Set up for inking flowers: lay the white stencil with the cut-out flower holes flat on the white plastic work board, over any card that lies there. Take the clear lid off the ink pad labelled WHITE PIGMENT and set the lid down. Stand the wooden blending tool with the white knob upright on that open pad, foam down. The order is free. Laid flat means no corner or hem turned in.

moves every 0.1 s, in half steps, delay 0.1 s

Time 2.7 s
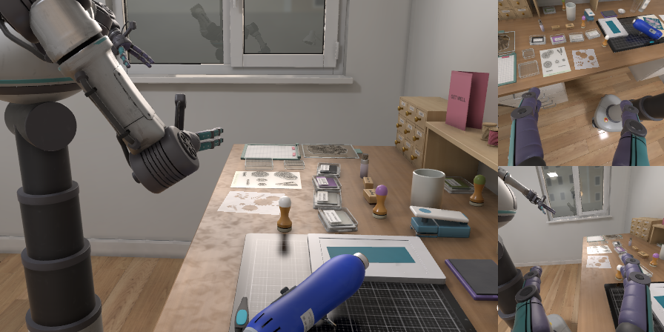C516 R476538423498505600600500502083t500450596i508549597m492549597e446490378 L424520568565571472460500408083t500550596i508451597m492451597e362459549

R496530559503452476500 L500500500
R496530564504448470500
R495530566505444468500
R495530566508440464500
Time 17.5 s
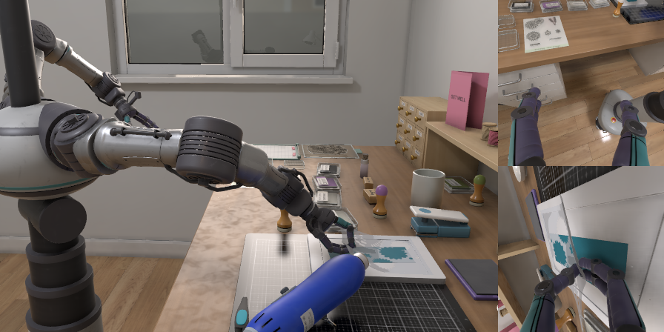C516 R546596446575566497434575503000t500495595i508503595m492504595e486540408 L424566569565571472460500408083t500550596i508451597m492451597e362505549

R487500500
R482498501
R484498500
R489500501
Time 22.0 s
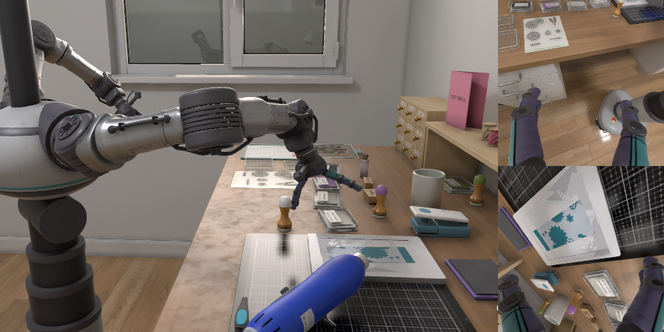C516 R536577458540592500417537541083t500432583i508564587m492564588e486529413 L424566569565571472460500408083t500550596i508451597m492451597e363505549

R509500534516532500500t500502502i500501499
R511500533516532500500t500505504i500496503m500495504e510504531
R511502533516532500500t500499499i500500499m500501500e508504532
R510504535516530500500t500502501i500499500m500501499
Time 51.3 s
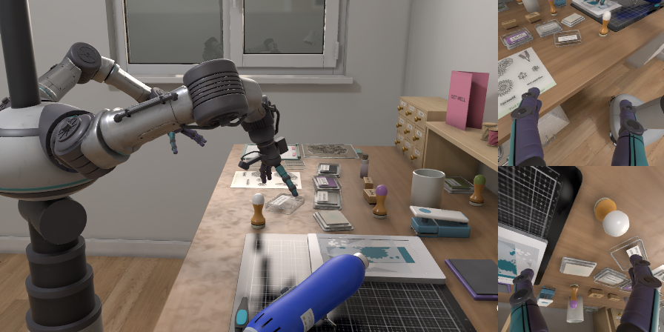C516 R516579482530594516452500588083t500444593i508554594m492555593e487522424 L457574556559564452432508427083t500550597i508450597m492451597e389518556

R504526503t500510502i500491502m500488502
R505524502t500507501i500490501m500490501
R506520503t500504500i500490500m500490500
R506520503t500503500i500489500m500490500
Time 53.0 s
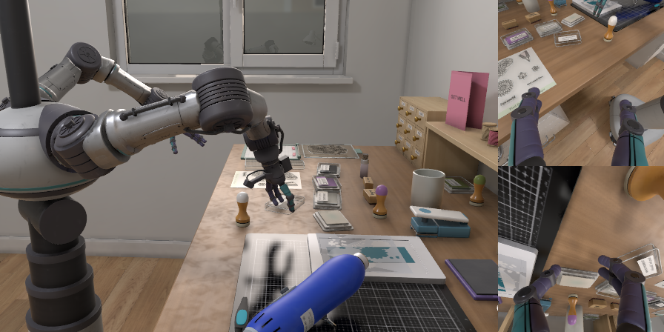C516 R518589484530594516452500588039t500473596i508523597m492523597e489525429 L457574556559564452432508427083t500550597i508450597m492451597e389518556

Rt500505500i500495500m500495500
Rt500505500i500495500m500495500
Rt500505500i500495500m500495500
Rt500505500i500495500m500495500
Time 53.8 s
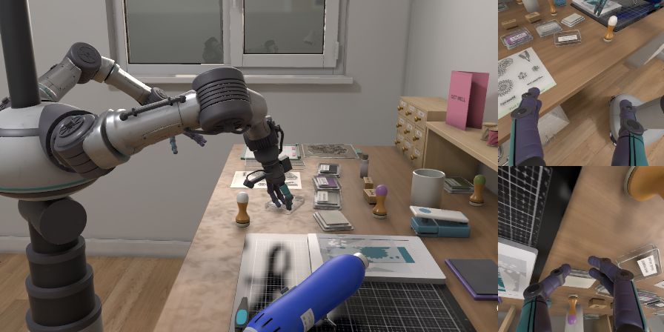C516 R518589484530594516452500588017t500484596i508512597m492512597e489525429 L457574556559564452432508427083t500550597i508450597m492451597e389518556

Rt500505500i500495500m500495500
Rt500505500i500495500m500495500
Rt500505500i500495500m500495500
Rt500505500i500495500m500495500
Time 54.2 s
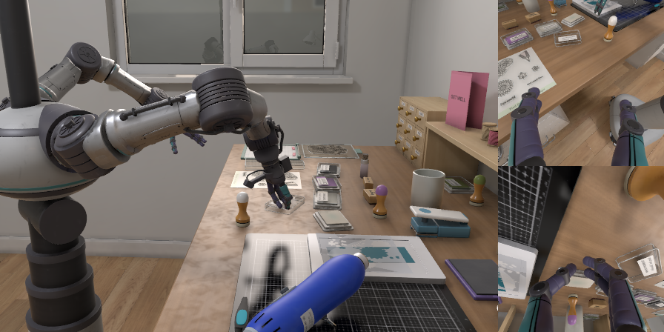C516 R518589484530594516452500588006t500490596i508507597m492507597e489525429 L457574556559564452432508427083t500550597i508450597m492451597e389518556

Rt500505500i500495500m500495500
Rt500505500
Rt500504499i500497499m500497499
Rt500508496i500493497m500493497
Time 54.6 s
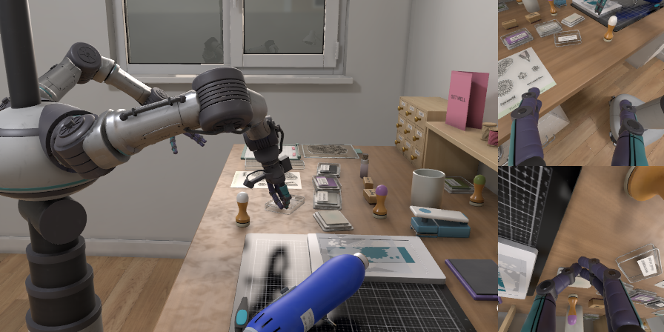C516 R518589484530594516452500588000t500497595i508501597m492501596e489525429 L457574556559564452432508427083t500550597i508450597m492451597e389518556

Rt500512493i500490495m500490495
Rt500511494
R494488501t500506496i500495497m500495497
R483466502t500492501i500510501m500510501
R464450506500496500500t500475502i500525502m500525502
R439450510500488500500t500469501i500529501m500529501e488478482
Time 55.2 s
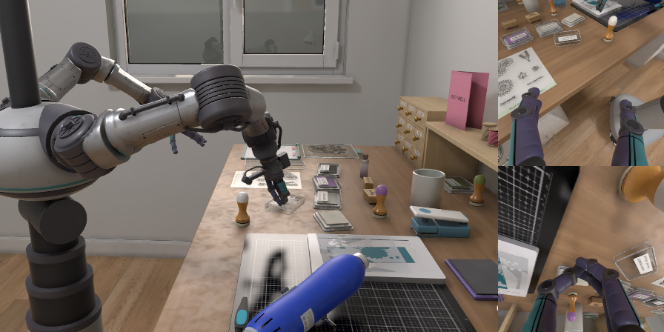C516 R516585484531594516452500588000t500497595i508501596m492501596e488524428 L457574556559564452432508427083t500550597i508450597m492451597e389518556

R423460512500482500500i500526500m500526500
R421474513500478500500t500486499
R427486512500480500500
R441494509501484502500
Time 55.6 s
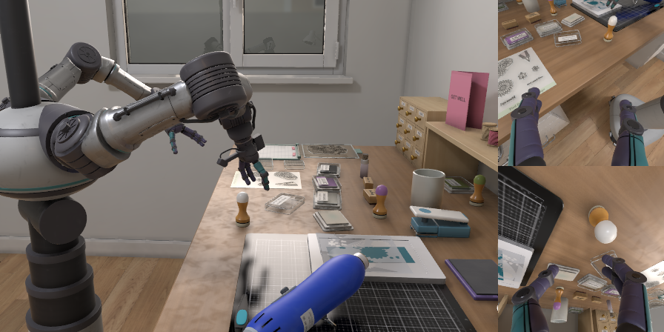C516 R502577487529594520441500581051t500468596i508530597m492530597e486519426 L457574556559564452432508427083t500550597i508450597m492451597e389518556

R462496505501488502500
R483498502
hold
hold
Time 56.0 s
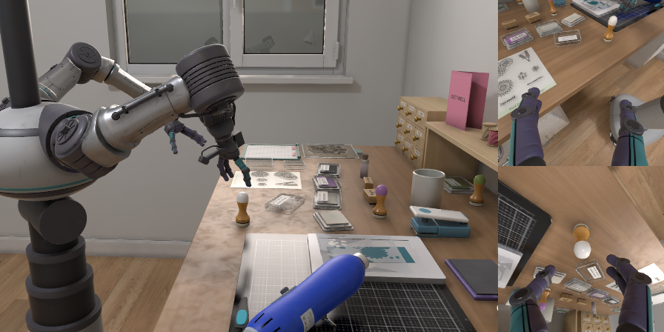C516 R493576488526594523435500576056t500466596i508533597m492533597e485517426 L457574556559564452432508427083t500550597i508450597m492451597e389518556

R501510502t500503500i500499500m500499500
R502522504t500505500i500496500m500496500
R503526505
R505526504t500499500i500500499m500500499
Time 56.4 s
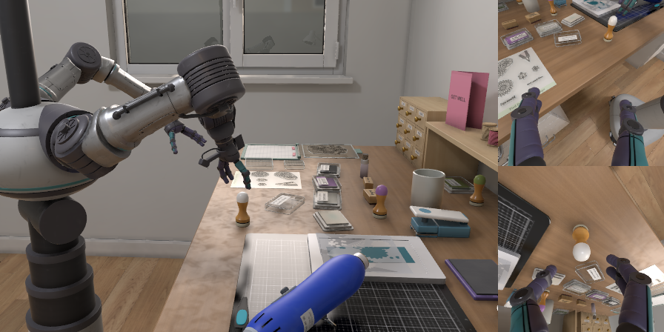C516 R493578489526594523435500576053t500468596i508532597m492532597e485517427 L457574556559564452432508427083t500550597i508450597m492451597e389518556

R504524503t500504500i500497500m500497500
R504522503t500498500i500499500m500499500
R505522504t500499500i500499500m500499500e507514510
R505520504t500504500i500495500m500495500e507514510
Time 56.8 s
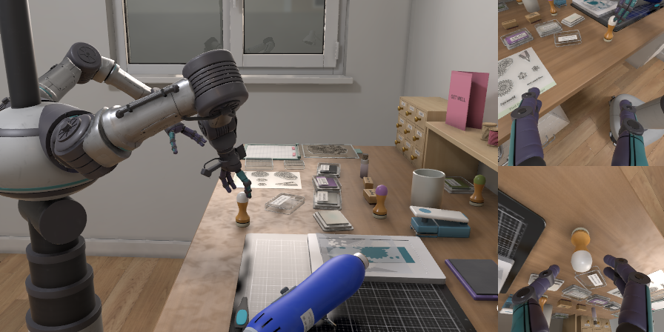C516 R494584490526594523435500576048t500470596i508529597m492529597e487520430 L457574556559564452432508427083t500550597i508450597m492451597e389518556

R505520504t500501500i500499500m500499500e506512511
R505518504t500504500i500497500m500497500
R504510503t500499500i500501500m500501500
hold
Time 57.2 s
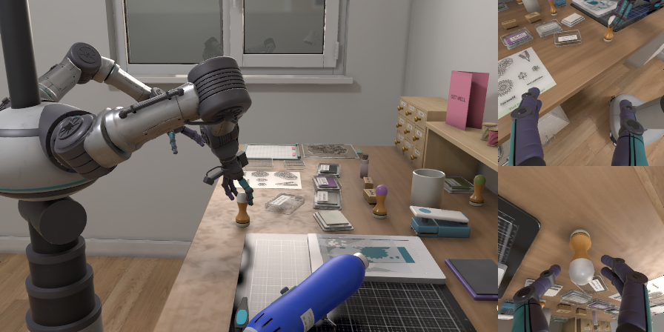C516 R495588490526594523435500576044t500472596i508527597m492527597e488522432 L457574556559564452432508427083t500550597i508450597m492451597e389518556

hold
Ri500501500
R500500500t500502500i500498500m500498500
Rt500505500i500495500m500495500
hold
Rt500505500i500495500m500495500
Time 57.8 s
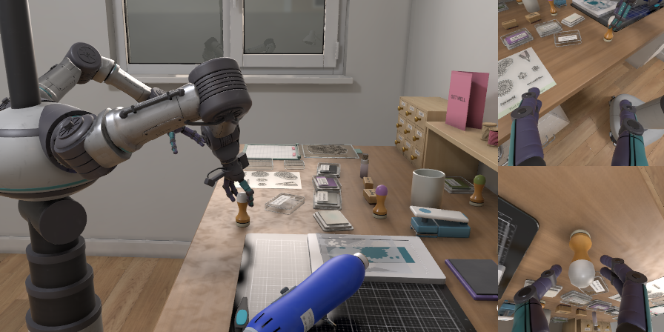C516 R495589491526594523435500576040t500474596i508525597m492525597e488522432 L457574556559564452432508427083t500550597i508450597m492451597e389518556

Rt500505500i500495500m500495500
Rt500505500i500495500m500495500
Rt500505500i500495500m500495500
Rt500505500i500495500m500495500
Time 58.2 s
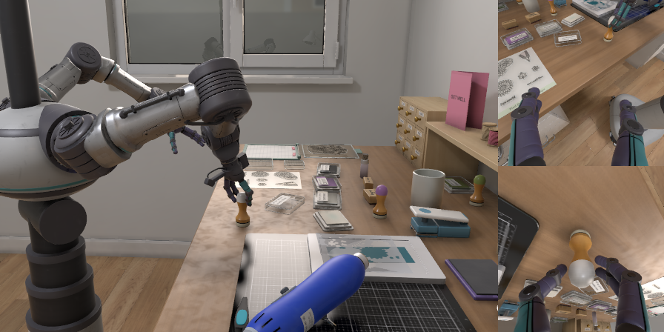C516 R495589491526594523435500576029t500479596i508520597m492520597e488522432 L457574556559564452432508427083t500550597i508450597m492451597e389518556

Rt500505500i500495500m500495500
Rt500505500i500495500m500495500
Rt500501500i500495500m500499500
Rt500506498i500496499m500496499
Rt500511496i500493497m500492497
Rt500516494i500490496m500489496
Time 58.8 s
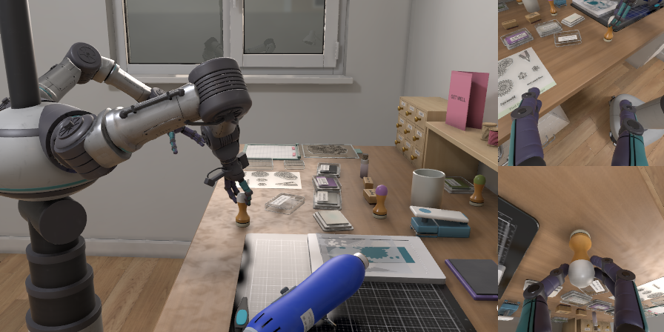C516 R495589491526594523435500576022t500483597i508515597m492516597e488522432 L457574556559564452432508427083t500550597i508450597m492451597e389518556

Ri500489496
Ri500489496
Rm500489496
hold
hold
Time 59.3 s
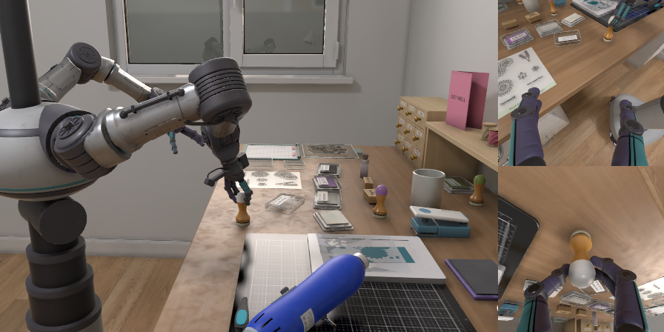C516 R495589491526594523435500576019t500484596i508515597m492515596e488522432 L457574556559564452432508427083t500550597i508450597m492451597e389518556

R500474500
R507452501
R535454502500504500500
R565470503500510500500
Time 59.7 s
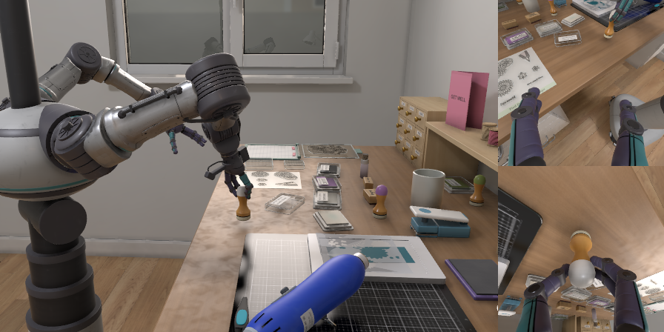C516 R496584491526594523435500576019t500484596i508515597m492515596e487520431 L457574556559564452432508427083t500550597i508450597m492451597e389518556

R587484505500512500500
R597494507500512500500e510518519
R600498507500514500500e513524527
R600498507499514498500e513528536
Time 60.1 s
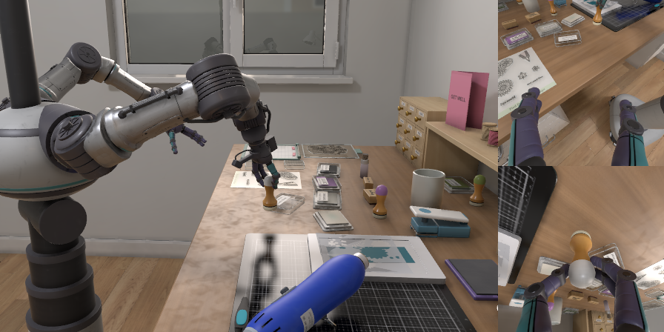C516 R513580492527594521441499581019t500484596i508515597m492515596e488521432 L457574556559564452432508427083t500550597i508450597m492451597e389518556

R600498507499514498500
R599498506500514500500
R591496505500514500500
R578498505501512497500
